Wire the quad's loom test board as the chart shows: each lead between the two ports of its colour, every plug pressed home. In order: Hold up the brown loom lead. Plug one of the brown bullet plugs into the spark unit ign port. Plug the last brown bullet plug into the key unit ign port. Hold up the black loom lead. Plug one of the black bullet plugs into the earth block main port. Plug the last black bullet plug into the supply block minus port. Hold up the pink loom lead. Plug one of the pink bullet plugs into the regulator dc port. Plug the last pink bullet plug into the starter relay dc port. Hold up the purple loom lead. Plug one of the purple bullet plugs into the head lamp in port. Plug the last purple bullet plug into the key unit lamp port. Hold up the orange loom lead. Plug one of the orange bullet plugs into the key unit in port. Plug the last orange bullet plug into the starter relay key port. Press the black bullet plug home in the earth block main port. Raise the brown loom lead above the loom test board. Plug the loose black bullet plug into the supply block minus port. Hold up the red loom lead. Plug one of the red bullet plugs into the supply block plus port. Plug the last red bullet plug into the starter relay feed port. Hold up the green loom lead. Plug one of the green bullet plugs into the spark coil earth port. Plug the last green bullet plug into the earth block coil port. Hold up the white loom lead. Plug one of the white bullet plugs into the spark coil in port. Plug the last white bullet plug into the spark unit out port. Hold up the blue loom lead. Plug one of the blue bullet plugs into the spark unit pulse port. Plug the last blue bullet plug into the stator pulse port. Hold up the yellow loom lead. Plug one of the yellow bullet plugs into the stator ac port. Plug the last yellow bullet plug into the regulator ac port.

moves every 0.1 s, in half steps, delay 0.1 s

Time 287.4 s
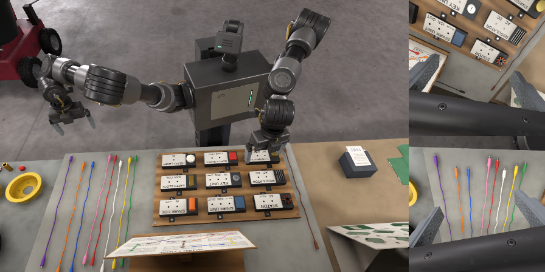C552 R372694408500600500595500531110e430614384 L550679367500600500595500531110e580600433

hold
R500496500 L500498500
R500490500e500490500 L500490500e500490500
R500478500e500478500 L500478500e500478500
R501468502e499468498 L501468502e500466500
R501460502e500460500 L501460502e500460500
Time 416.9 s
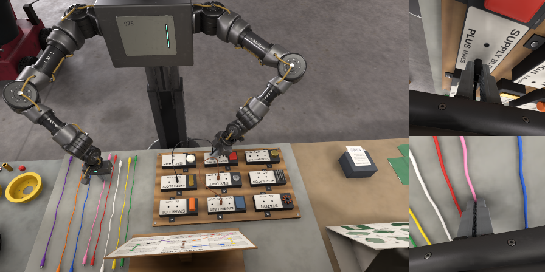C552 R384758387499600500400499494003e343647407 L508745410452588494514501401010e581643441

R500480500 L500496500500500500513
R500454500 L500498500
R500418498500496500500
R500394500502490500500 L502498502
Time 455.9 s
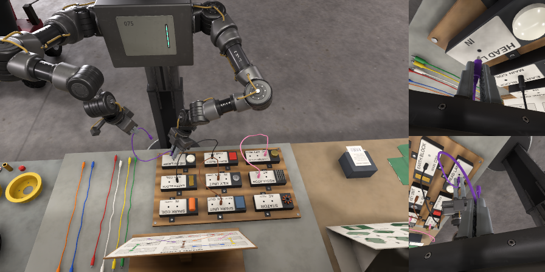C552 R434685400525593528425500566002e359605401 L463739407462587470562500422010e550657420

hold
hold
hold
hold
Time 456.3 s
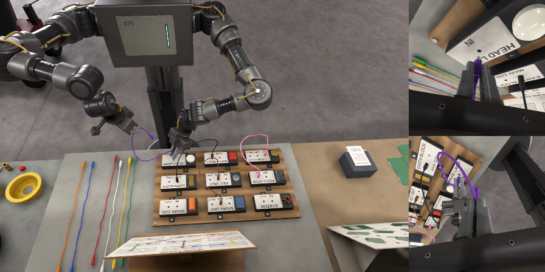C552 R434685400525593528425500566002e359604401 L463739407462587470562500422010e550657420

hold
L498510502496500504500
L498520502495500507500
L500526502
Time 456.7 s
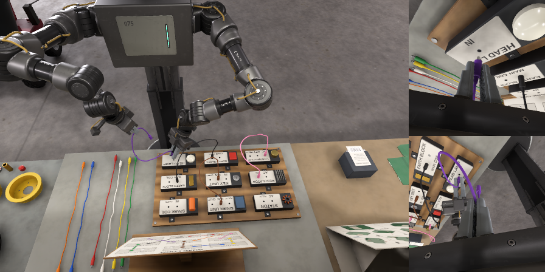C552 R434685400525593528425500566002e359605401 L463741407461586469562500422010e551660422

L500524500
L500524500
L500526500
hold
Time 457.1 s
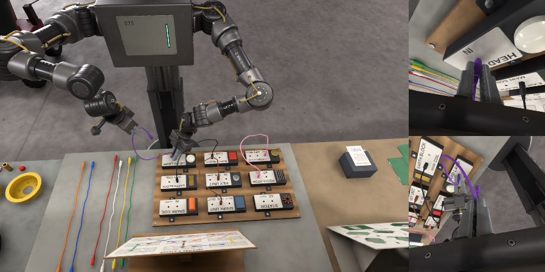C552 R434684401525593528425500566002e359604401 L463744407459585467562499422010e552663425

L500516500
hold
hold
hold
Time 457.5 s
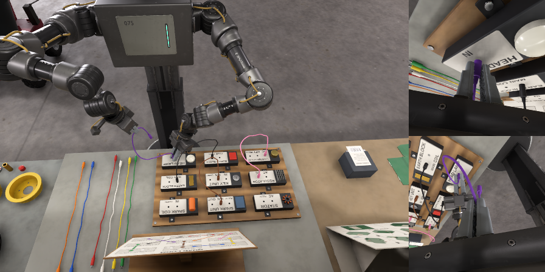C552 R434685401525593528425500566002e359605401 L463745407459585467562499422010e553663425

L500506500e493494495
R500500496 L500496500
hold
L498494500
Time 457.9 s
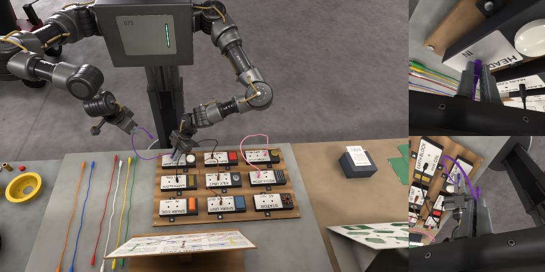C552 R434685400525593528425500566002e359604401 L463745407460586468562500422010e552662424

hold
hold
hold
hold
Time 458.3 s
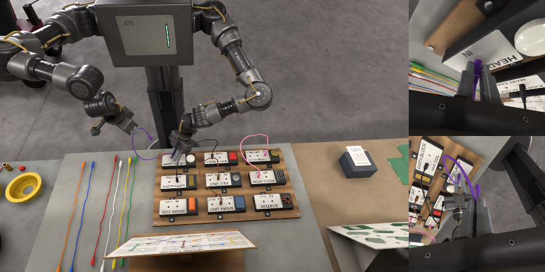C552 R434685400525593528425500566002e359604401 L463745407460586468562500422010e551662424

hold
hold
hold
hold
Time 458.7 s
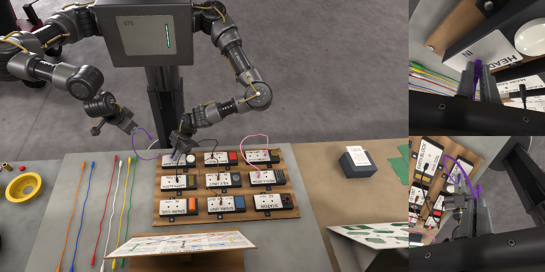C552 R434685400525593528425500566002e359604401 L463745407460586468562500422010e551662424

hold
hold
hold
hold
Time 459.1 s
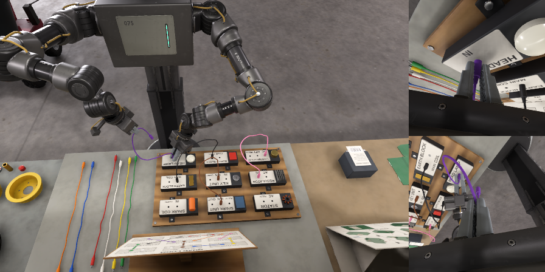C552 R434685400525593528425500566002e359604401 L463745407460586468562500422010e551662424

hold
hold
hold
L500506500
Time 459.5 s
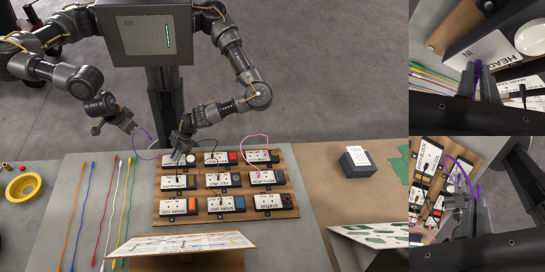C552 R434685400525593528425500566002e359604401 L463745407460586468562500422010e551662424

L500514500
L500516500
hold
L500516500
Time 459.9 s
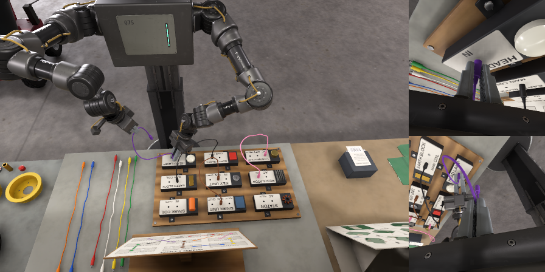C552 R434684401525593527425500566002e359604401 L463745407459585467562499422010e552662425

L500516500502500500513
L500508500
L500502500
hold
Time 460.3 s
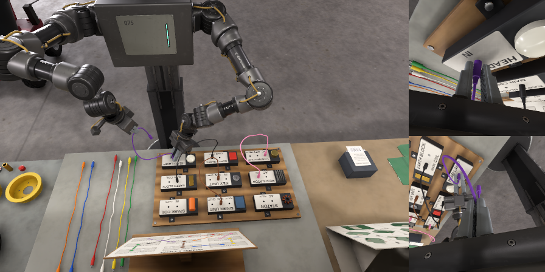C552 R434685400525593528425500566002e359604401 L463745407459585467562500422023e552663425

L502494504
L511478511
L518454518
L510428525e504446480
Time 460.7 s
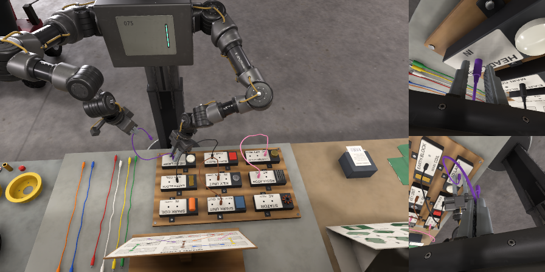C552 R434685400525593528425500566002e359604401 L464742408459585468562500422023e554660424

L491408533500500498540
L461390538502500498540
L437380538504502498540e380376415
L436386528511502487529e342336416
